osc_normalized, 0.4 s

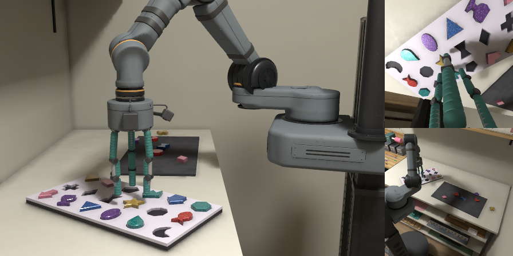R 448 278 878, 0 0 -100, 99 -10 0, 58. Base. Camera 73 1086 1197, 27 -94 -20, -96 -28 0

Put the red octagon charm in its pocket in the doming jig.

[0.124, -0.512, 0.102, 0.000, 0.000, 0.000, 0.10, 0.000, 0.000, 0.000]
